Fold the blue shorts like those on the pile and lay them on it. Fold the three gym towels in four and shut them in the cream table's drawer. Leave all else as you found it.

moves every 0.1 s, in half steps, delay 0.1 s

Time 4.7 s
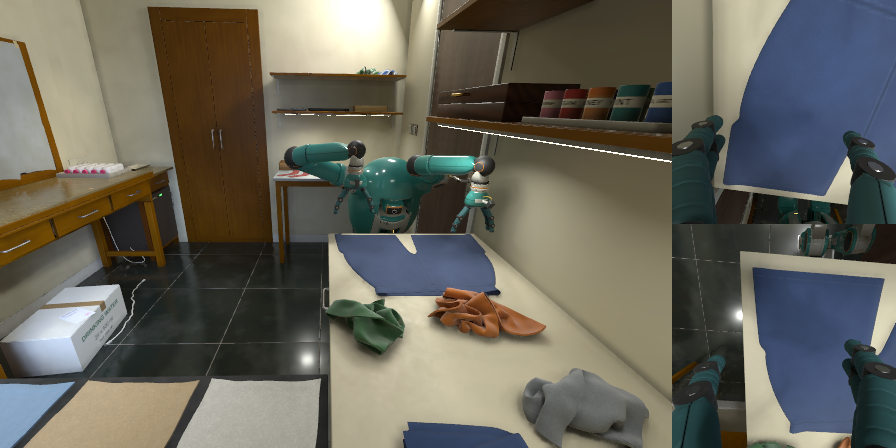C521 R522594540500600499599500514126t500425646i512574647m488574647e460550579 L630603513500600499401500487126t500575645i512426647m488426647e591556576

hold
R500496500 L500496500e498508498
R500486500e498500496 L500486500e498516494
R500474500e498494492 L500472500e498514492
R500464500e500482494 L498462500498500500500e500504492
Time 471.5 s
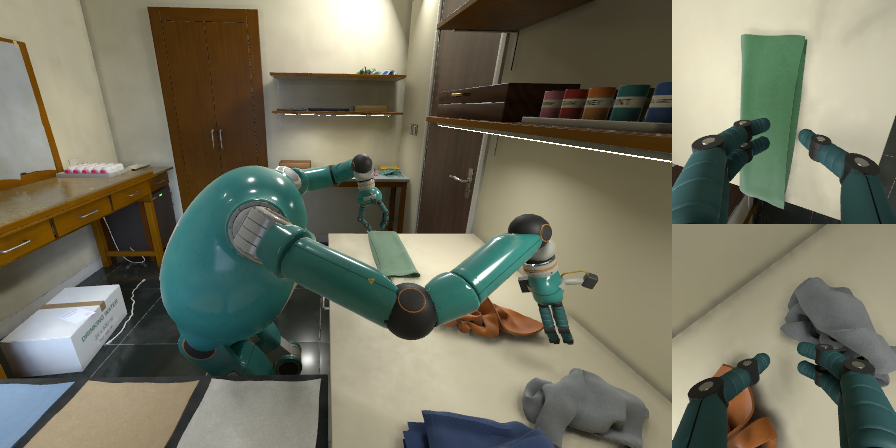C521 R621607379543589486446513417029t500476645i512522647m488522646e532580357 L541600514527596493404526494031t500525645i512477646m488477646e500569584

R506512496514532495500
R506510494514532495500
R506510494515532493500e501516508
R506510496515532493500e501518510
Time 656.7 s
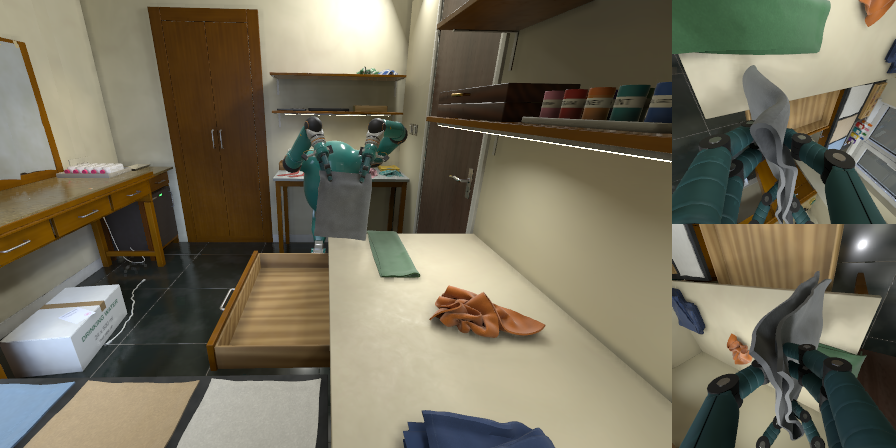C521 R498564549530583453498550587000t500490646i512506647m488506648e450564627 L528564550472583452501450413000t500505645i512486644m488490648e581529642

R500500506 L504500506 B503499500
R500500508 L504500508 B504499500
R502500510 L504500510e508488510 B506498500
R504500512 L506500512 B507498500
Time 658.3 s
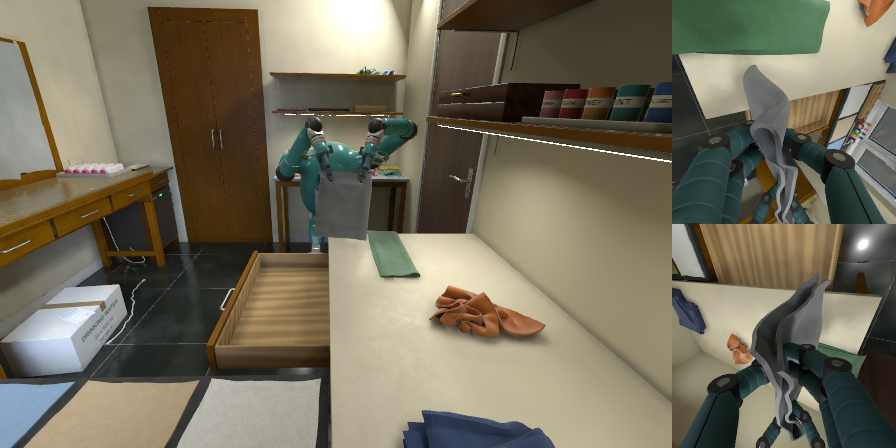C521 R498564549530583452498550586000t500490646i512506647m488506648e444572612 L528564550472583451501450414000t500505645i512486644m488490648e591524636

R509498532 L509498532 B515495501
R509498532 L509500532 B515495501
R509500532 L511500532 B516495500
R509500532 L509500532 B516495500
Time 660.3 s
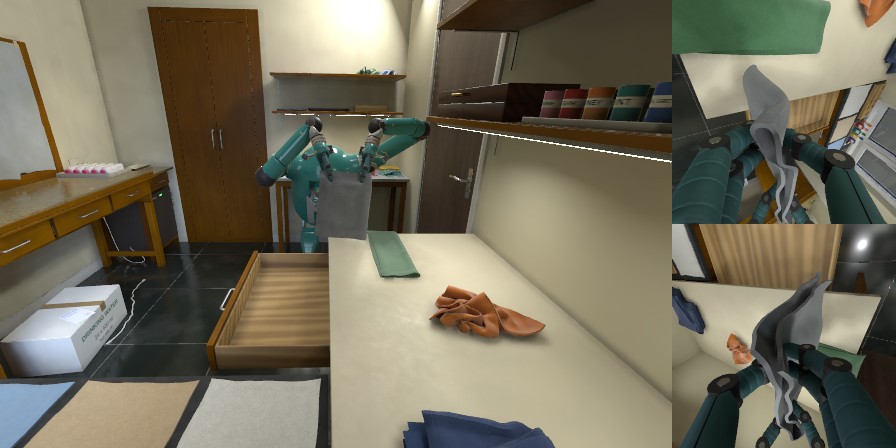C521 R498564550530583453498550586000t500490646i512506647m488506648e428570578 L528565550472583451501450414000t500505645i512486644m488490648e604522625

R505500520e498492500 L505500520 B510497500
R505500520e500492500 L507500520 B510497500
R504498518e500492500 L506498518 B509497501
R504500514e500494500 L504500514 B508498501
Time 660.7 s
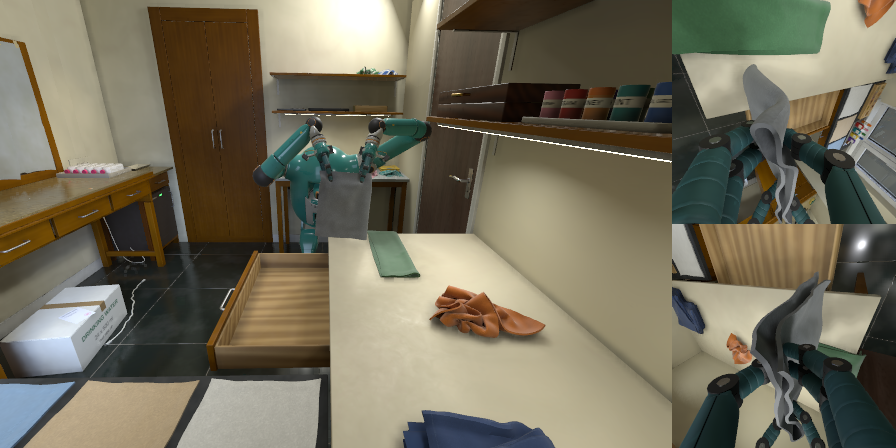C521 R498564550530583453498550586000t500490646i512506647m488506648e426568573 L529564550472583451501450414000t500505645i512486644m488490648e605523623

R504500514e500496500 L504500514 B506498500
R504500512e500496500 L504500512 B505498500
R502498510e500496500 L502498510e504496510 B505498500
R500498508e500498500 L502498508 B504499500
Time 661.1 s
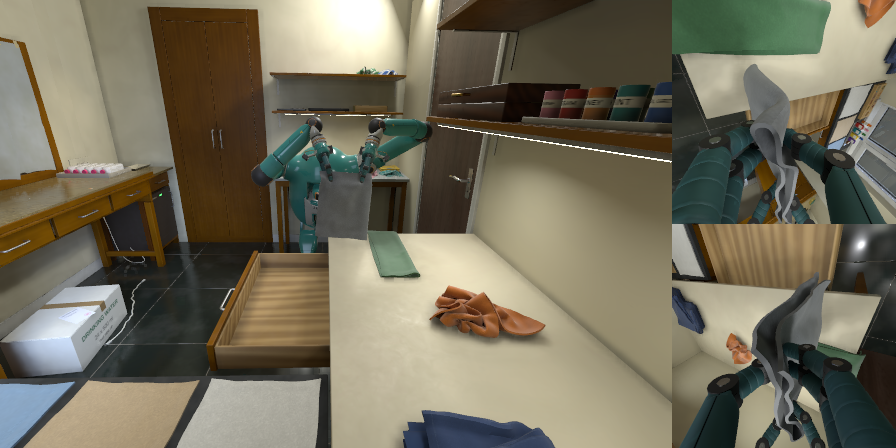C521 R498564550530583453498550587000t500490646i512506647m488506648e426567570 L529564550472583451501450414000t500505645i512486644m488490648e606524622

R502500506e500498500 L502500504 B503499500
L502502504
hold
L500498502
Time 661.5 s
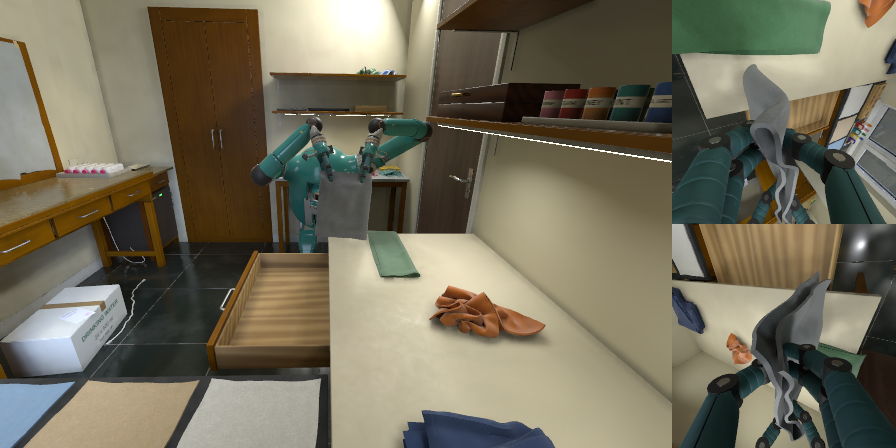C521 R498564550530583453498550587000t500490646i512506647m488506648e425567569 L528565550472583452501450413000t500505645i512486644m488490648e605524622

hold
hold
hold
hold
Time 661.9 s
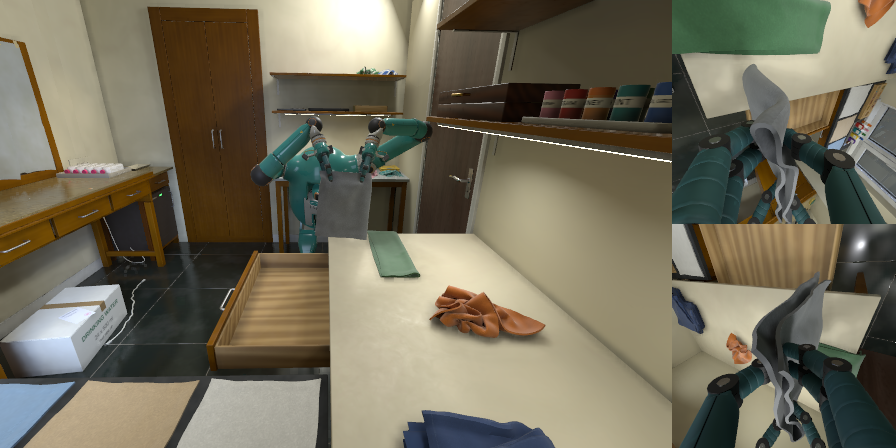C521 R498564550530583453498550587000t500490646i512506647m488506648e425567569 L528564550472583451501450413000t500505645i512486644m488490648e606524622

hold
B502498500
B508494500
B515489500
B522483500
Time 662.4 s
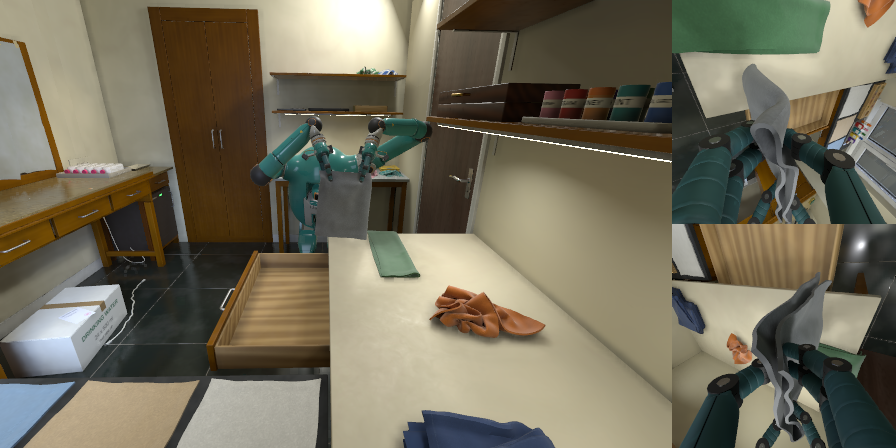C521 R497564549530583453498550586000t500490646i512506647m488506648e424567568 L528564550472583451501450414000t500505645i512486644m488490648e604524621

B528478500
B534474500
B539470500
B542468500
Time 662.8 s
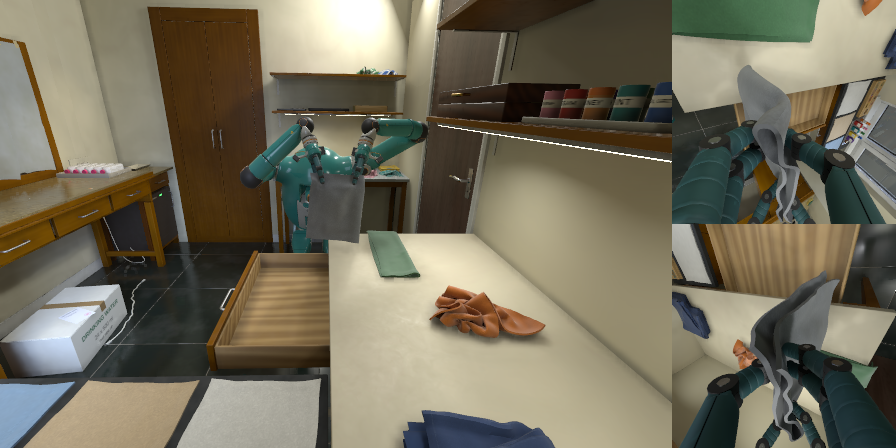C521 R488564537530583453498550586000t500490646i512506647m488506648e416567556 L519564538472583451501450414000t500505645i512486644m488490648e596524609

B545466500
B547465500
L500500500 B547464500
B546464500
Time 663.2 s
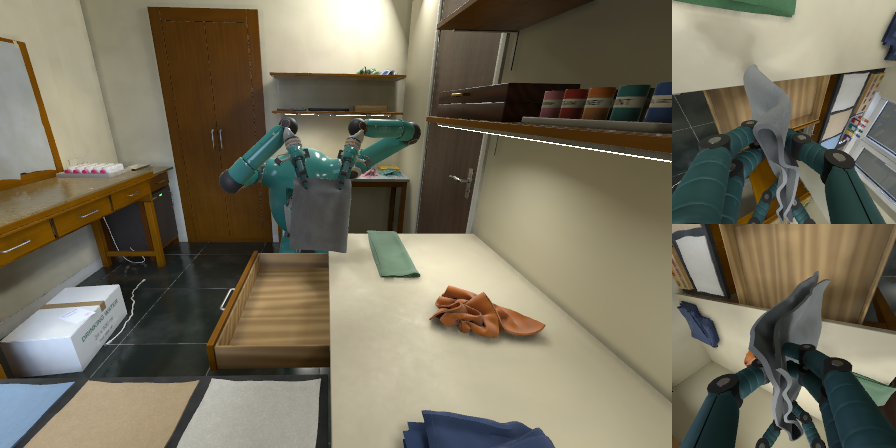C521 R474564517530583453498550587000t500490646i512506647m488506648e401567536 L504564517472583451501450414000t500505645i512486644m488490648e581524589

B545465500
B542468500
B539471500
B534474500
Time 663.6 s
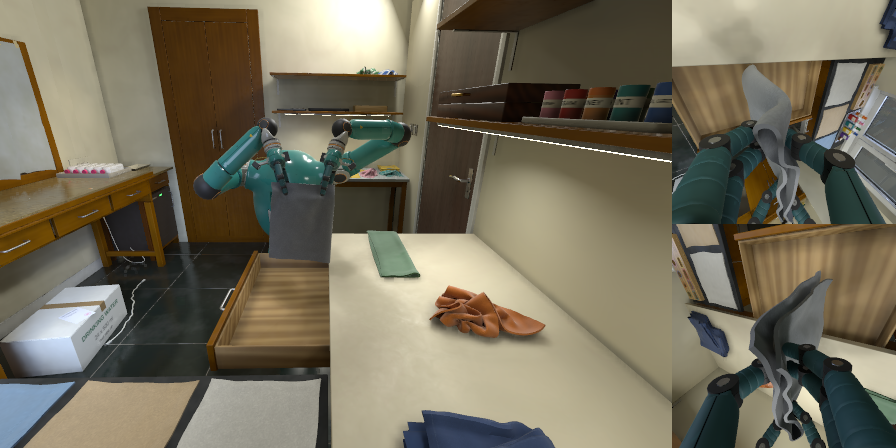C521 R460564499530583453498550587000t500490646i512506647m488506648e386567516 L491564499472583452501450413000t500505645i512486644m488490648e566524569

B528478500
B522483500
B516488500
B509493500
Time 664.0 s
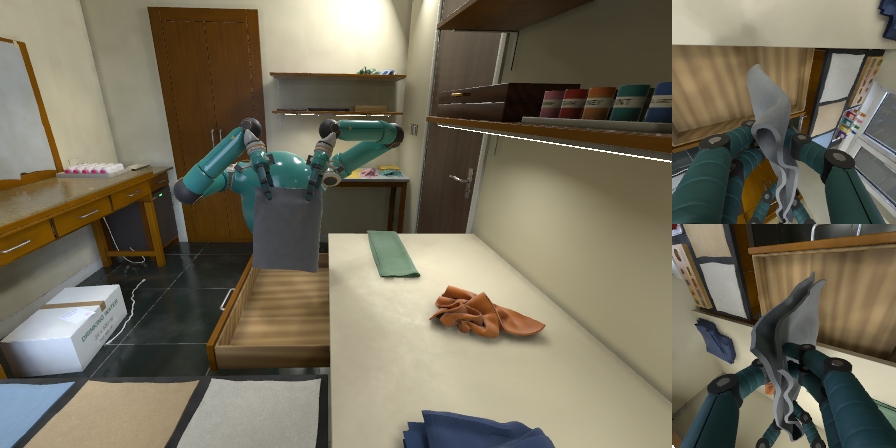C521 R449565483530583453498550587000t500490646i512506647m488506648e377567503 L479564484472583452501450413000t500505645i512486644m488490648e557524556

hold
hold
hold
hold
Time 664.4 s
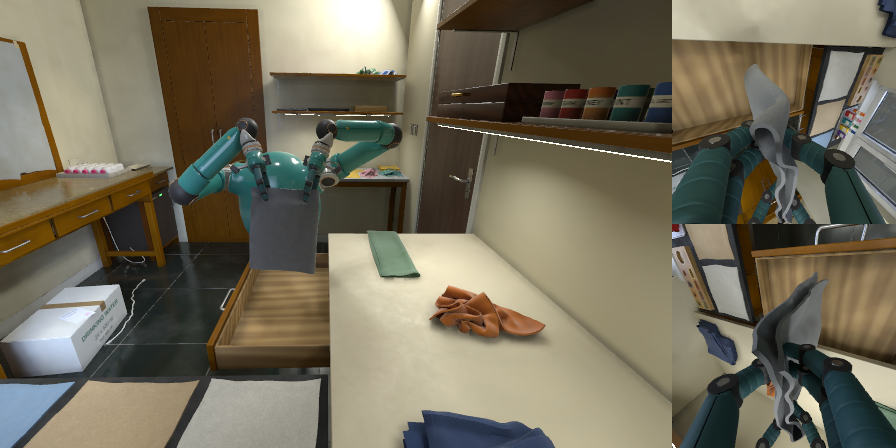C521 R448564481530583453498550587000t500490646i512506647m488506648e375567501 L478564482472583452501450413000t500505645i512486644m488490648e555524553

hold
hold
hold
hold
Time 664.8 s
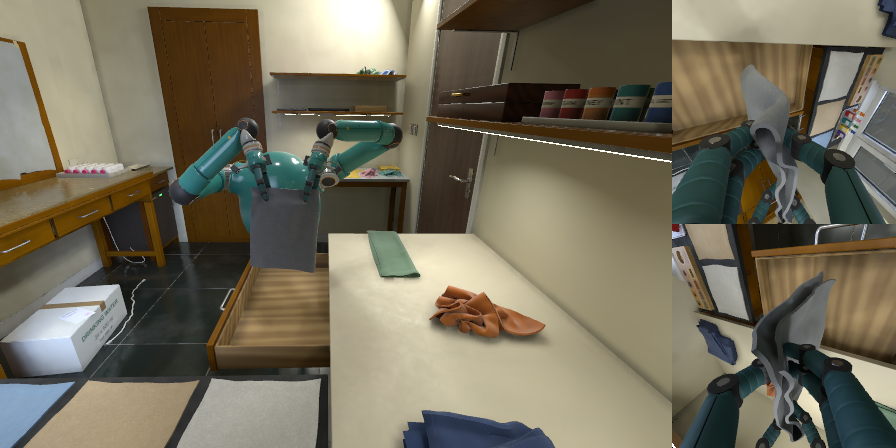C521 R448564481530583453498550587000t500490646i512506647m488506648e375567501 L478564482472583452501450413000t500505645i512486644m488490648e555524553

hold
hold
R500500500
hold
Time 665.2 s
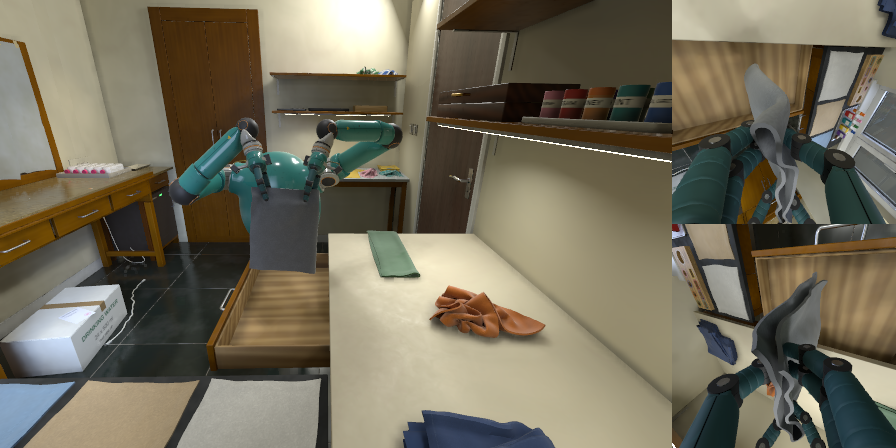C521 R448564481530583453498550587000t500490646i512506647m488506648e375567501 L478564482472583452501450413000t500505645i512486644m488490648e555524553

hold
hold
hold
hold
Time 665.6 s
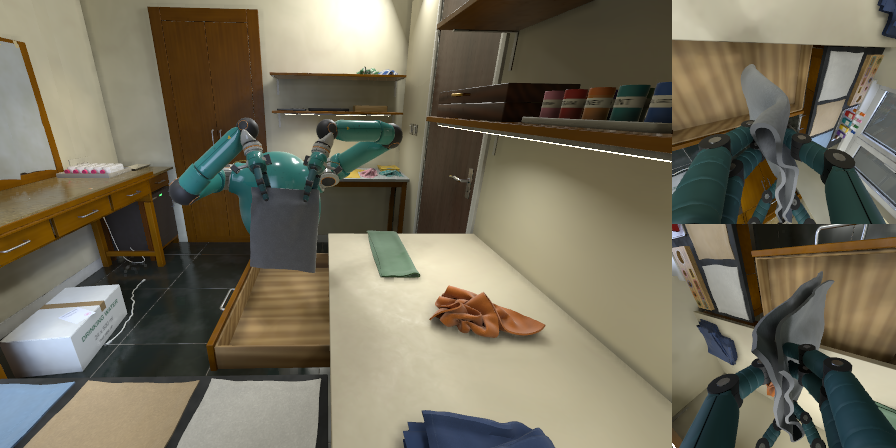C521 R448564481530583453498550587000t500490646i512506647m488506648e375567501 L478564482472583452501450413000t500505645i512486644m488490648e555524553

hold
hold
hold
hold
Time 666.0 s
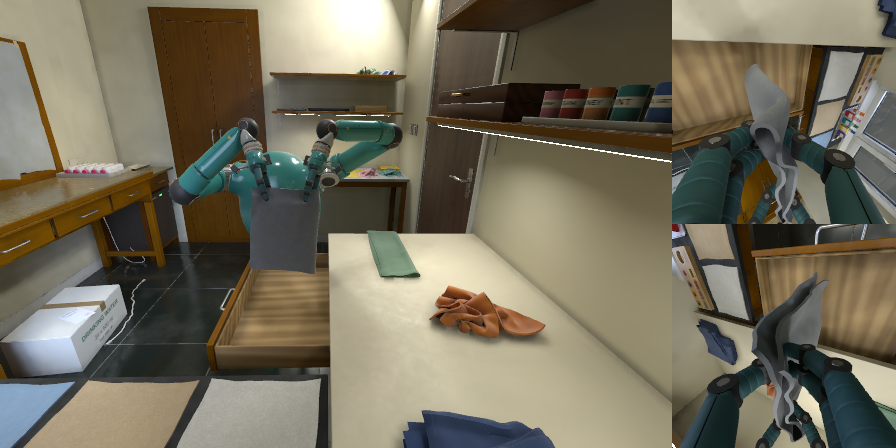C521 R448564481530583453498550587000t500490646i512506647m488506648e375567501 L478564482472583452501450413000t500505645i512486644m488490648e555524553

hold
hold
hold
hold
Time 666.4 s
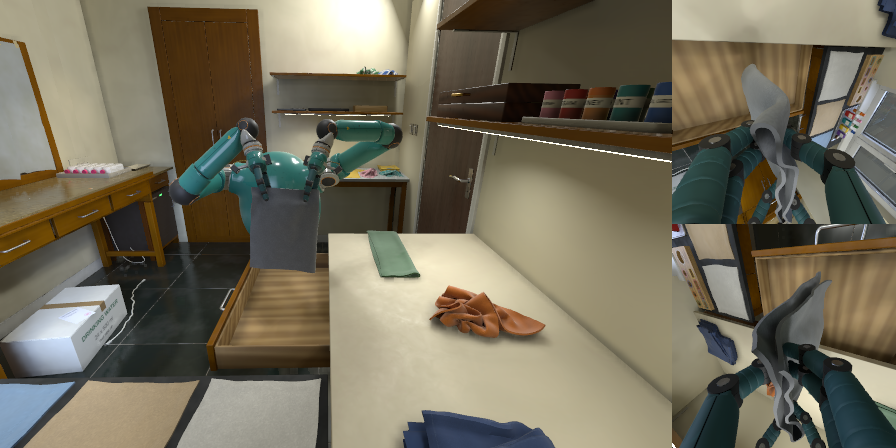C521 R448564481530583453498550587000t500490646i512506647m488506648e375567501 L478564482472583452501450413000t500505645i512486644m488490648e555524553

hold
hold
hold
hold
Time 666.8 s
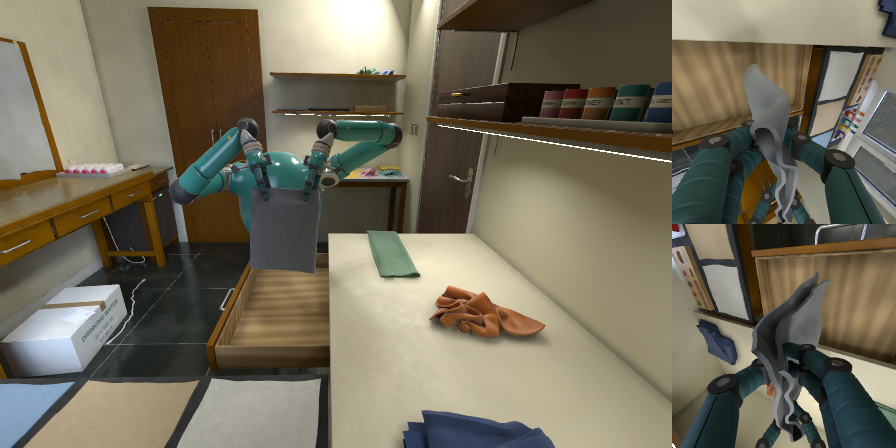C521 R448564481530583453498550587000t500490646i512506647m488506648e375567501 L478564482472583452501450413000t500505645i512486644m488490648e555524553

hold
hold
hold
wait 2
R498514502e486498502 L498512500
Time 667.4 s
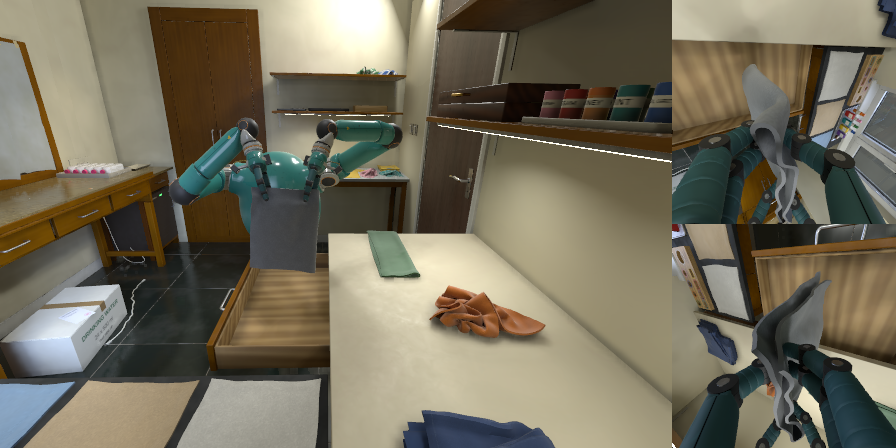C521 R448564481530583453498550587000t500490646i512506647m488506648e375567501 L478564482472583452501450413000t500505645i512486644m488490648e555524553

R496528502e472498501 L496524502500498498500e502514488
R494536502500502502500e468498501 L496528502500498496500e505522482
R496536502e470496503 L496530502e505522482
R496532502e470492503 L496526500500498498500e504514486
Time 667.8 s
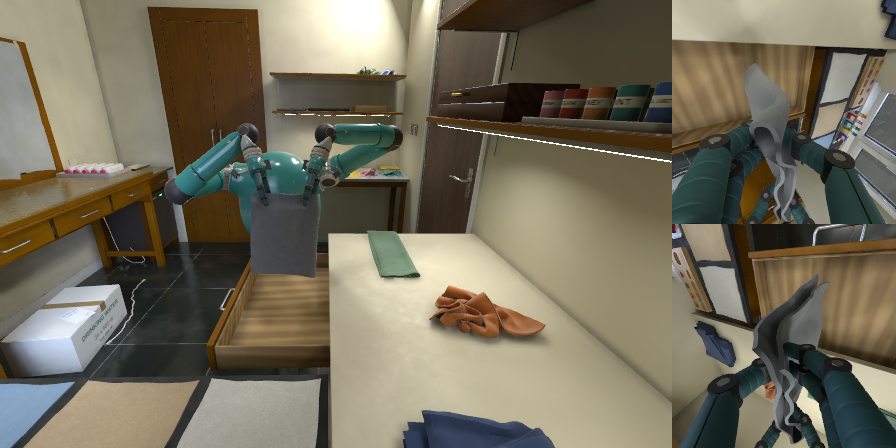C521 R447570482529583452498550586000t500490646i512506647m488506648e371567501 L477569482474583451501450413000t500505645i512486644m488490648e556526551

R496534502e470494505 L498528502500498498500e500516486
R496534502e472492505 L496528502500498496500e502518484
R496534502502502500500e474488505 L496530500e500516484
R494538498502502502500e476490505 L494534498502500496500e497512482
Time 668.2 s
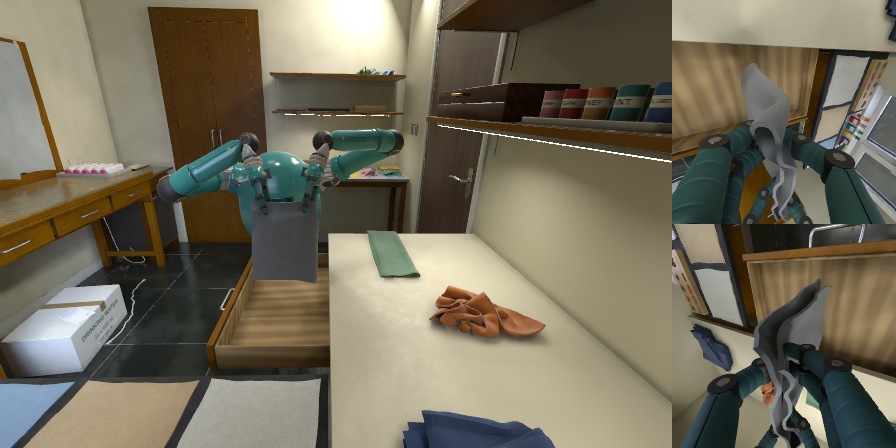C521 R447577482529583452498550586000t500490646i512506647m488506648e364565502 L477575482476584451502450413000t500505645i512486644m488490648e556530548

R492540494502500502500e476494505 L494538496502498496500e493506482
R492540492504500502500e482506503 L494540494502498496500
R492542492 L494540492504498496500
R494542492504502500500 L496542492504498496500
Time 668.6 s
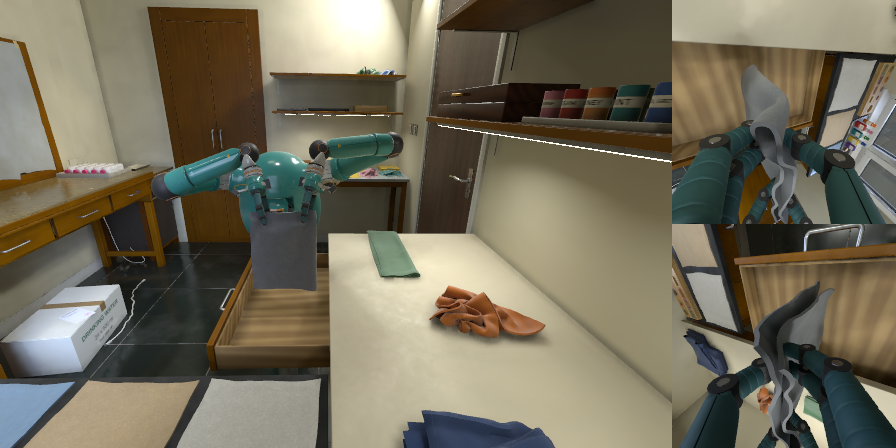C521 R445585481527584453498549587000t500490646i512506647m488506648e360564503 L475583481479585452501451413000t500505645i512486644m488490648e555532544

R494540492504502500500 L496542490502498496500
R495536482 L497536482502498496500
R495534472502500502500 L497532472
R497530466 L497530466502498498500
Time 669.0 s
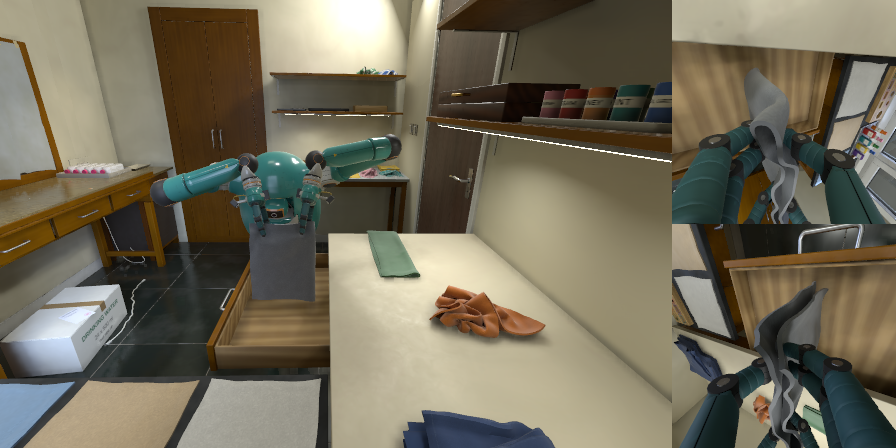C521 R444594478527585455499547588000t500490646i512506647m488506648e358569503 L474592479482587454501453412000t500505645i512486644m488490648e552533539

R499530466502502502500 L501530464502498496500
R497530466 L499530466e481502477
R497530466 L499530466500498498500
R497528464 L501528464500498498500
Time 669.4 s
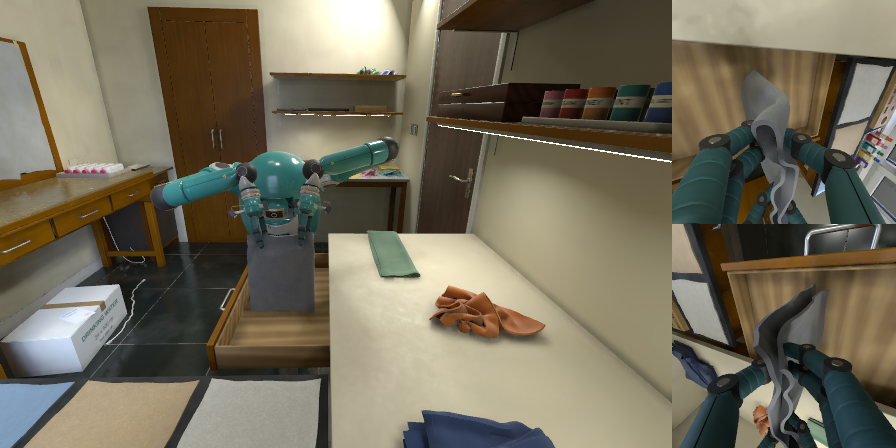C521 R444600472525586456499546589000t500490646i512506647m488506648e358573503 L474598472484588455501454411000t500505645i512486644m488490648e548535533

R499528462e506524500 L503530460
R501528460e508526500 L503528458500498498500
R501528460 L503528460
R499528460 L503528460
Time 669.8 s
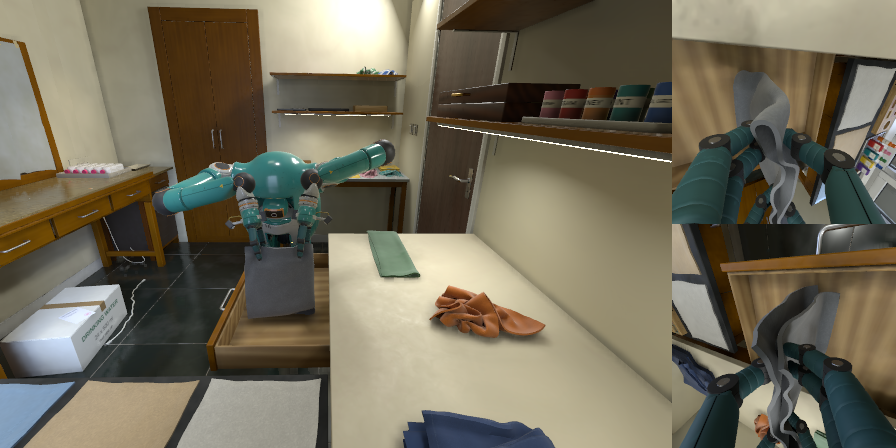C521 R444607464525586456499546589000t500490646i512506647m488506648e358578503 L474604464485588455501455411000t500505645i512486644m488490648e544537528

R499528460 L503530460
R499528460 L503528458500500498500
R499528460 L503528458498500498500
R499526460498500500500 L503526460
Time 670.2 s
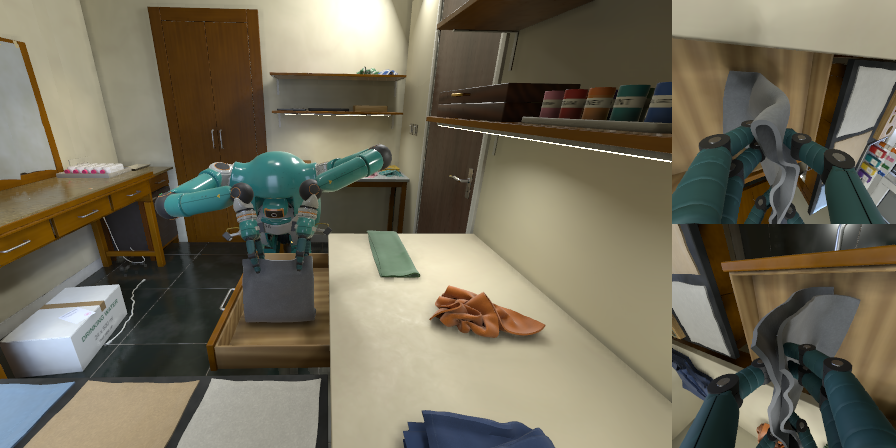C521 R444613455525586456499546589000t500490646i512506647m488506648e360581503 L474610455486588455502455411000t500505645i512486644m488490648e540541523

R499522462496500500500 L503524460494500500500
R499522462494500500500 L503522460494498500500
R499522460494502500500 L505522460494498500500e484512486
R499522460494502500500 L505522460494500498500e484514486
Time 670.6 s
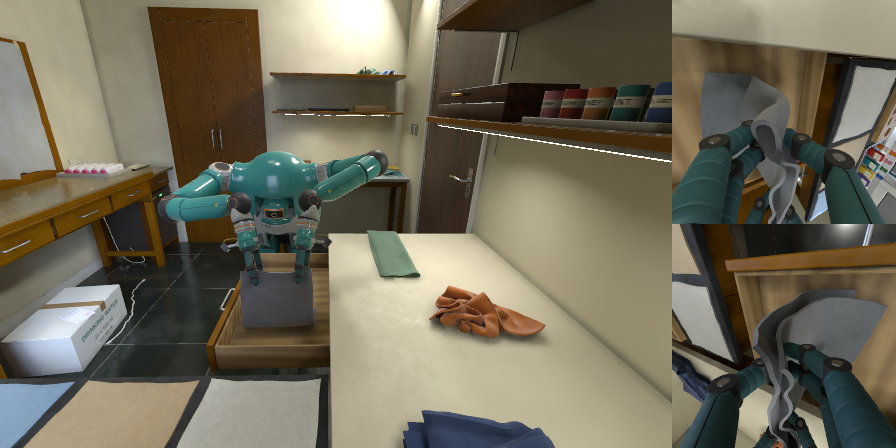C521 R444618447525586455498547588000t500490646i512506647m488506648e362583503 L474616446486587453501453412000t500505645i512486644m488490648e537545519

R499522460492500500500 L503522460492500498500e484516486
R499522460492500500500 L503522458492500500500e484518486
R499520462494500500500 L505522458494500500500e486518488
R499516462494500500500 L505518460494500500500
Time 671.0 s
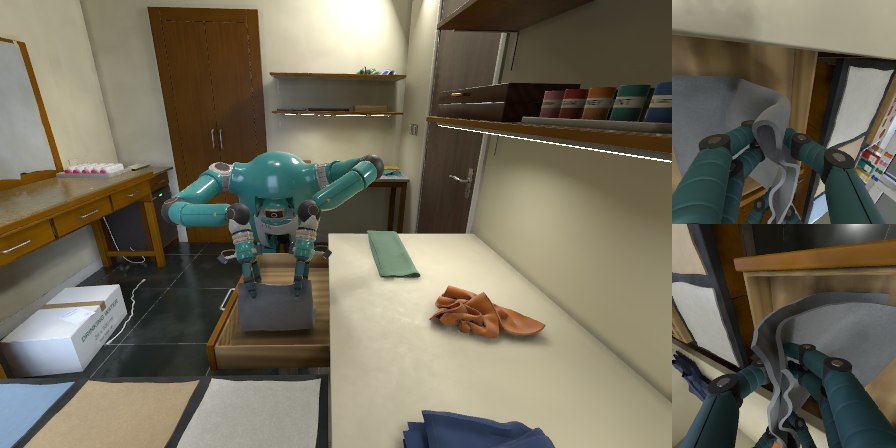C521 R444624437525583450499552586000t500490646i512506647m488506648e365586503 L474622436487585449501448414000t500505645i512486644m488490648e533549515

R499512462492500500500 L503514462492500500500
R499512464492502500500 L505512464492498500500
R499510464492502500500 L505510464492498500500
R499510464492500500500 L505510462492500500500
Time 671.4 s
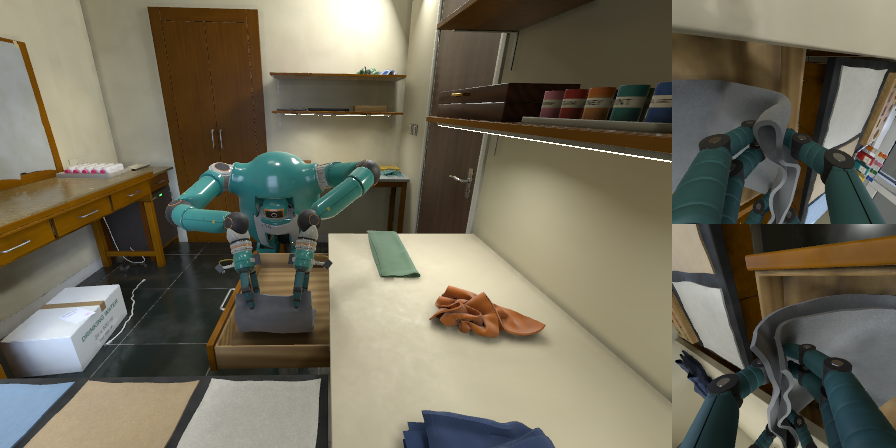C521 R444627430526581447498555583000t500490646i512506647m488506648e368587503 L474625429487583445501445417000t500505645i512486644m488490648e529553512

R499510464492500500500 L503512462492500500500
R499510462490502500500 L503512462490500500500
R499510462490500500500 L505510464490500498500
R499510464492500500500 L505510464492498500500
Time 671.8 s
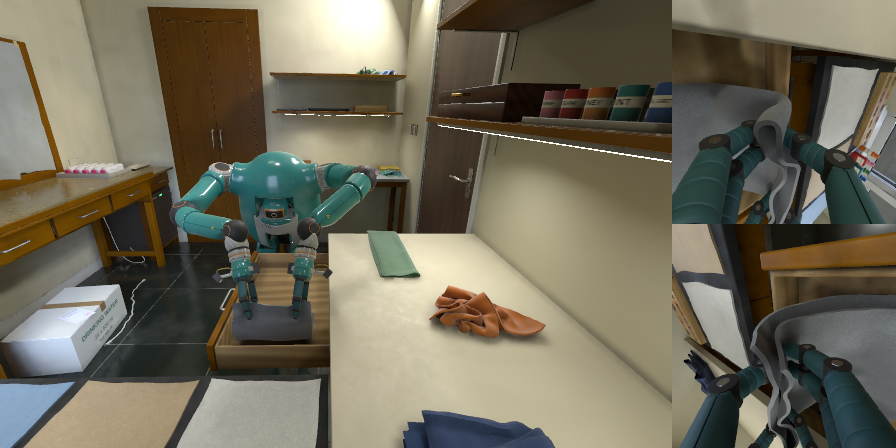C521 R444630421525577442499560580000t500490646i512506647m488506648e371588503 L474628419486579440501440420000t500505645i512486644m488490648e526557510

R499508466492502500500 L503510464492498500500
R499504478 L505506476
hold
hold
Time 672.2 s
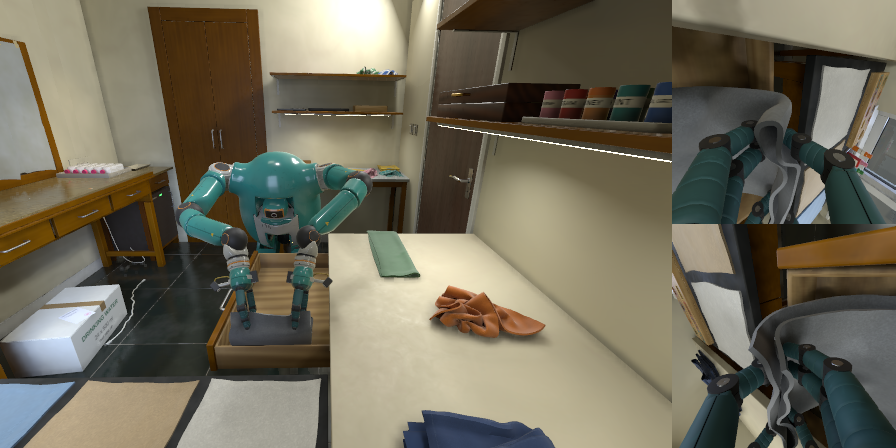C521 R445632415525574438499564577000t500490646i512506647m488506648e375589503 L474630413487576436501436423000t500505645i512486644m488490648e523561508

hold
hold
hold
R496492498506500500500 L504490498506500500500
R498486496512500500500 L504482498512500500500e488490496
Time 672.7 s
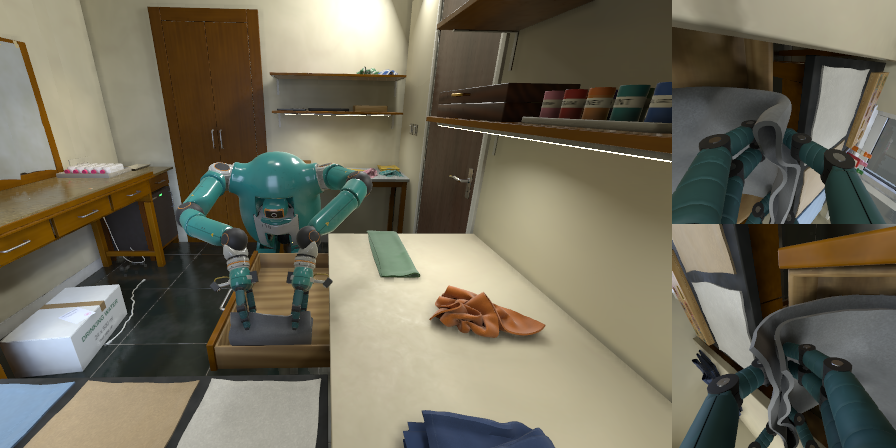C521 R445632414525574438499564577000t500490646i512506647m488506648e375589503 L474630413487576436501436423000t500505645i512486644m488490648e523561508

R498480496514500500500 L504480498514498500500e486486498
R498482498514500500500 L504482498514498500500
R498482498514502502500 L502482500514500498500
R498480498514502500500 L502478498514500498500
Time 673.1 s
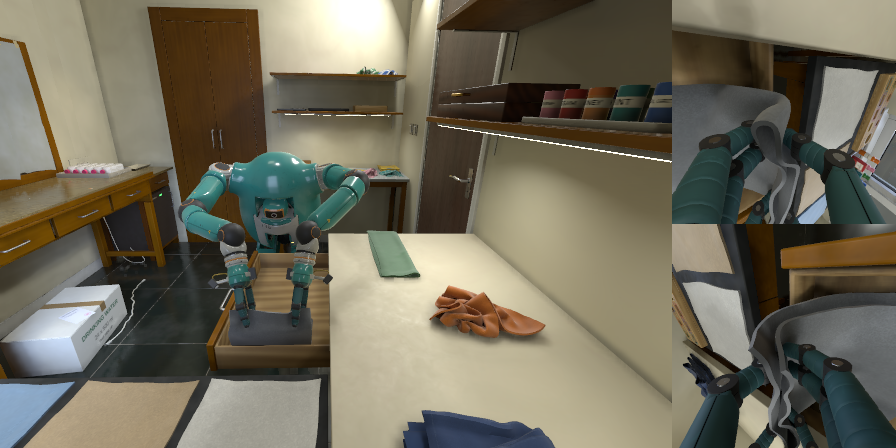C521 R444629414526580445499557582000t500490646i512506647m488506648e379586502 L474627413487582444502443418000t500505645i512486644m488490648e520560507

R498478498514500500500 L504478500514500500500
R498478500514500500500 L502476502514500500500
R498476502514500500500 L504476502514498500500
R498474502514502500500 L502474502514498500500
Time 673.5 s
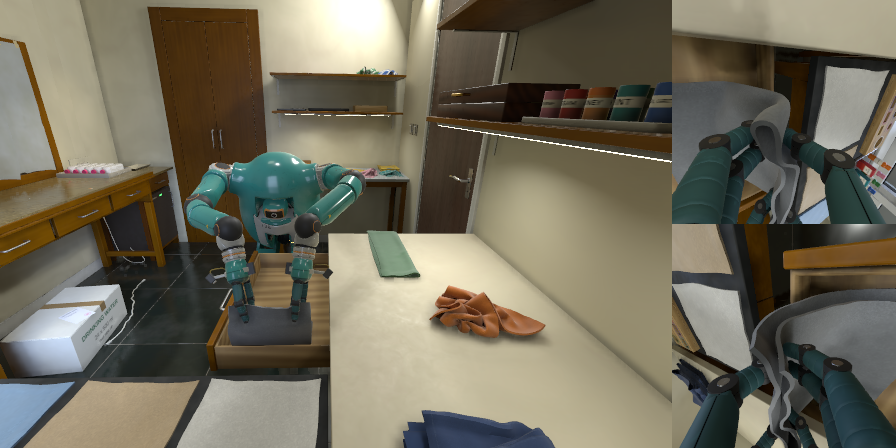C521 R445625414525585454498548588000t500490645i512506647m488506648e385581501 L474623413487587452501452412000t500504645i512486644m488490648e516560506

R498476500514502500500 L502474502514500500500
R498478502514500500500 L504476504512500500500
R500484502 L504486502508500500500
L502494500
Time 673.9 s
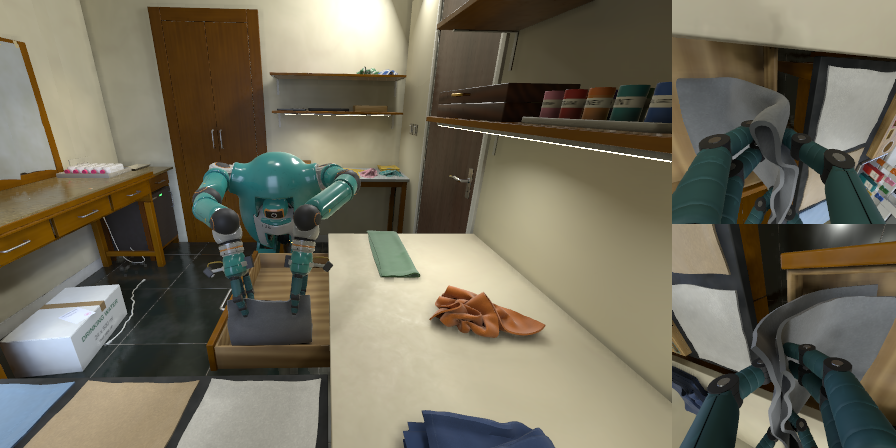C521 R444621415525589463499539592000t500490645i512506647m488506648e394574502 L474618414486591461502461408000t500504645i512486644m488490648e512559505

hold
R498500500
hold
hold
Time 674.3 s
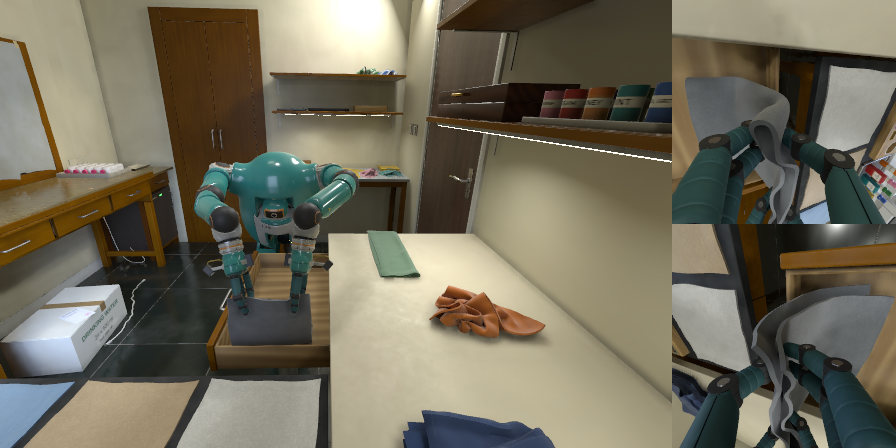C521 R444620415525590464498538593000t500490645i512506647m488506648e395574502 L474618414486592463502463407000t500504645i512486644m488490648e511560505

hold
R498486506 L502484506
R498472512502500500500 L502470512
R498466514 L504464516502500500500
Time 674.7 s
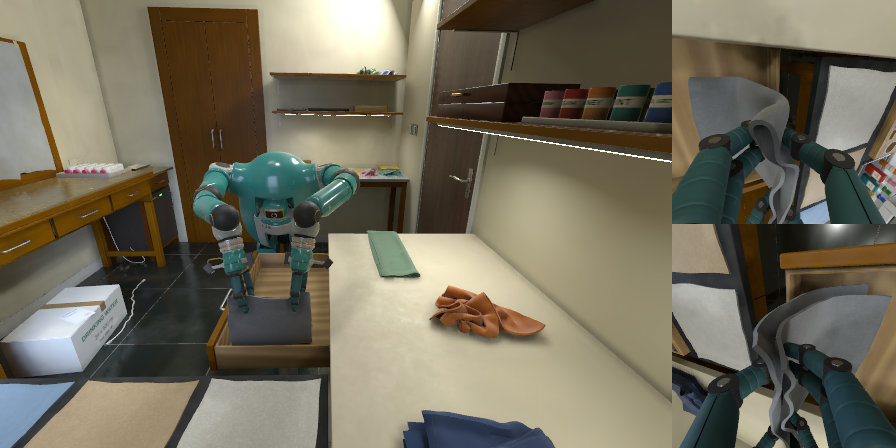C521 R445619415525590464498538593000t500490645i512506647m488506648e394574502 L474617415486592463502463407000t500504645i512486644m488490648e512559505

R498466514502502500500 L504466516
R498468514e488494496 L502466516e510470508
R498468516502500500500e482482495 L502464516502498498500
R497470520504500500500 L503466520504498500500
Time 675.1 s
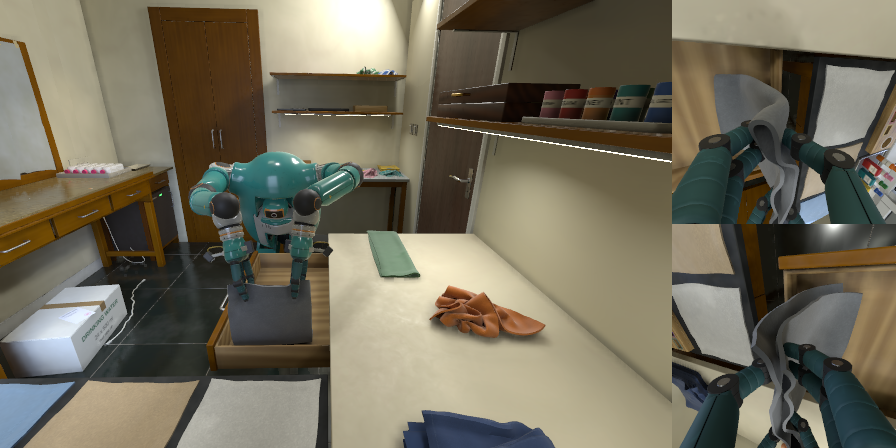C521 R445611419525590465499536593000t500491645i512506647m488506648e390572501 L474608419486592464501464407000t500504645i512486644m488490648e515554507

R497472524506500500500 L501472524506500500500
R499472524506500500500 L503472526506500500500
R497472524506500500500 L501472526506500500500
R497472526506500500500 L501472526506500500500
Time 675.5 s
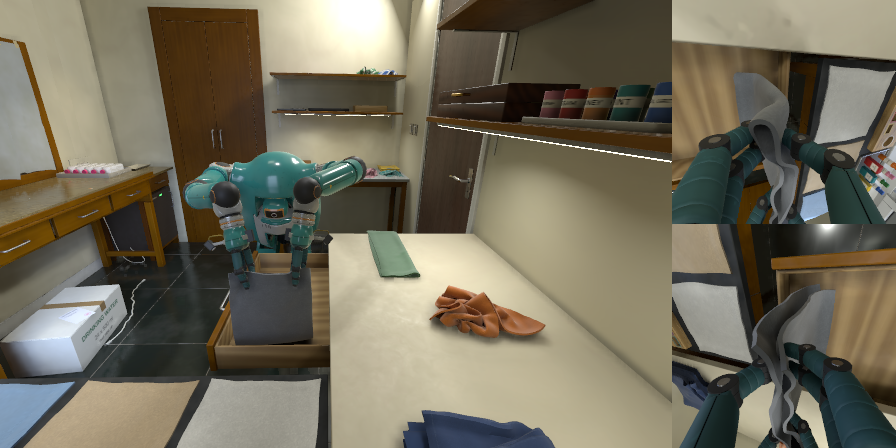C521 R444605424525592468498533594000t500491645i512506647m488506648e386569501 L474603424486594467502467406000t500504645i512486644m488489648e517549509

R497472526508502500500 L501472526506500500500
R499474526508500500500 L501470526506500500500
R499474526506500500500 L501472526506500500500
R497480526506500500500 L501480528506500500500
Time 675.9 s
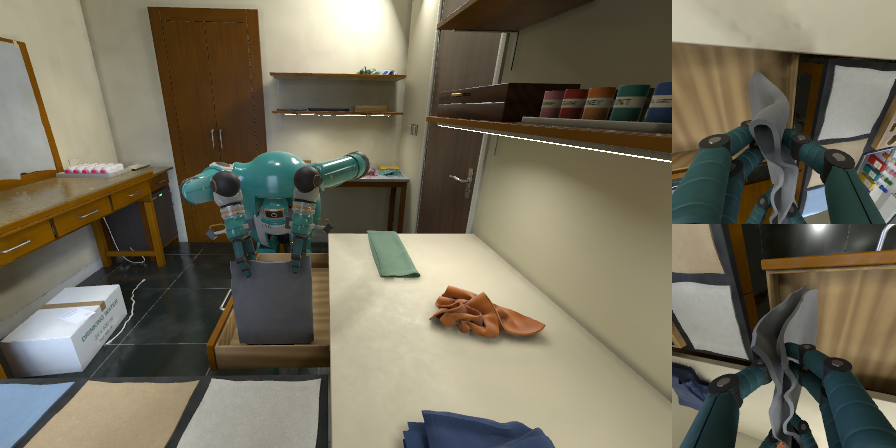C521 R444600430525593473498529596000t500491645i512506647m488506648e384566501 L474597430486595471501471404000t500504645i512485644m488489648e520545511

R497486526506500500500 L501486528506500500500
R499490528506500500500 L501488528506500500500
R497490528508502500500 L501490528506500500500e510484508
R497490530508502500500 L501490530506498500500
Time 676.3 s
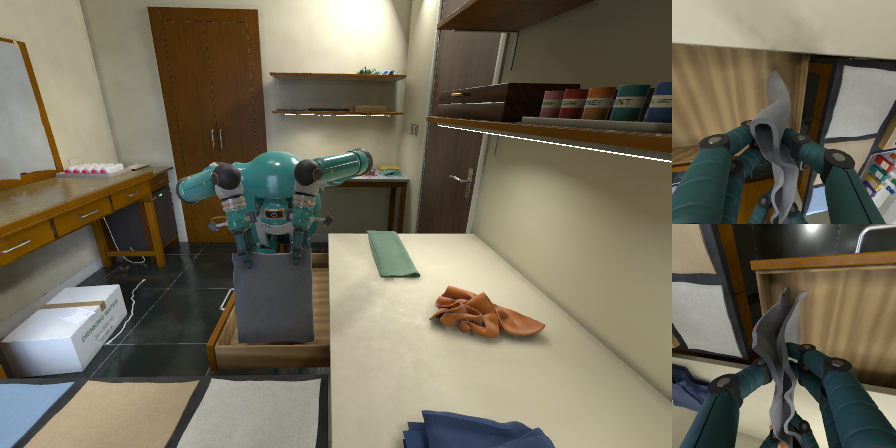C521 R444597435525594476498525597000t500491645i512506647m488506648e381566501 L474594436486596475501475403000t500504644i512485644m488489649e523543513

R497490530506500500500 L501490530506498500500
R497492528506500500500 L501488528506500500500
R499492528506500500500 L501490528506500498500
R497494526506500500500 L501494526506500498500
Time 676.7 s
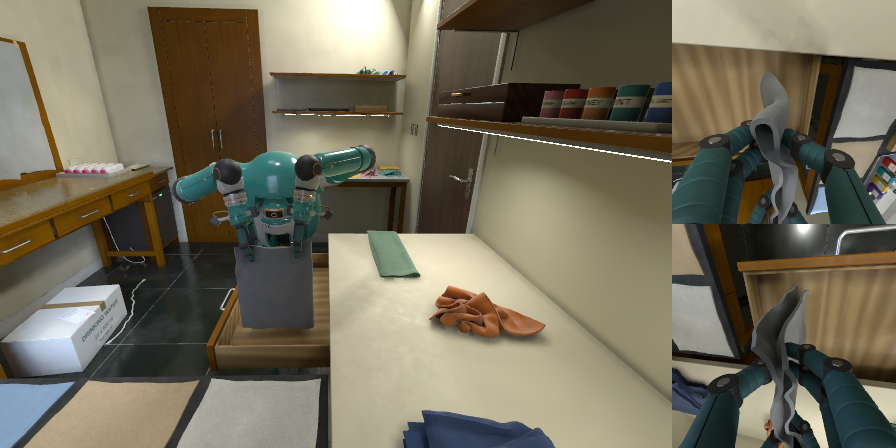C521 R444595442525595480499521598000t500491645i512506647m488506648e378566501 L474592442486597479502479402000t500504644i512485644m488489649e525540515

R497496524506500500500 L501496524506500500500
R497500524 L501498524
R499500524504500500500 L501498524504500500500i500515494
R497500524504500500500 L501498524504500500500
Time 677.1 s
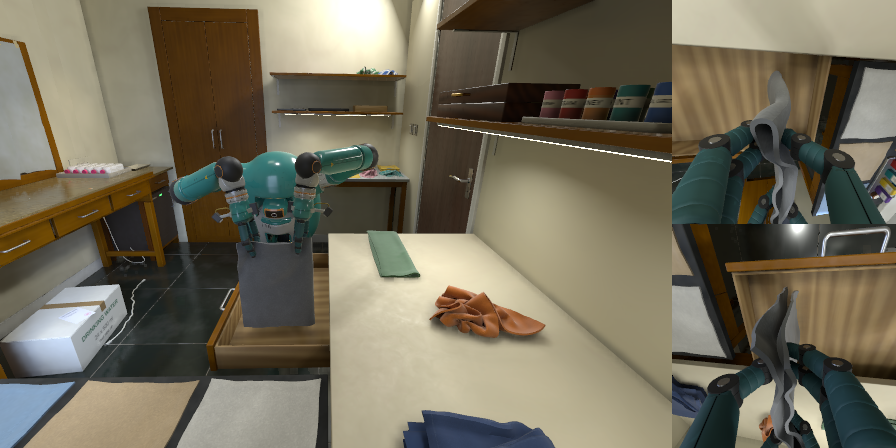C521 R444595447525595483498518598000t500491645i512506647m488506648e376567501 L474592447486597482502482402000t500504644i512485644m488489649e528539516

R497498522504500500500 L501498522504500500500
R497500522504502500500 L499498522504500500500e508488510
R497500522504502500500 L499498522504500500500
R500500514504500500500 L502500514
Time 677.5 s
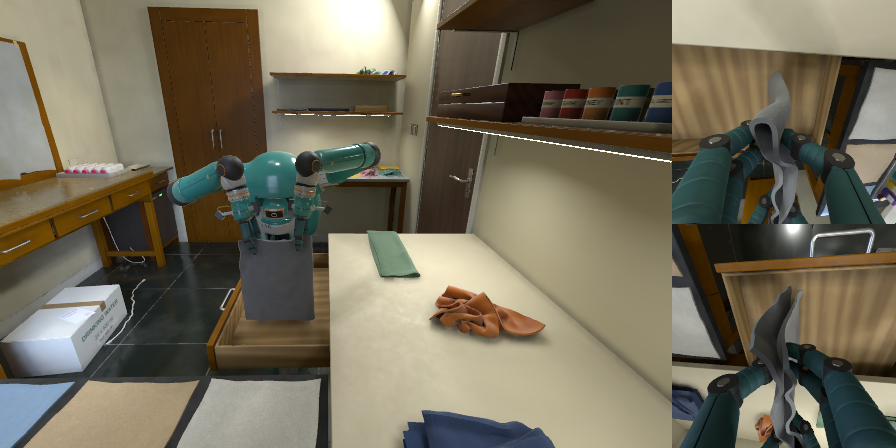C521 R444595452525596486499515599000t500491645i512506647m488506648e373568501 L474592452486598485501485401000t500504644i512485645m488489649e530538518

R500498506 L502500506
hold
hold
hold
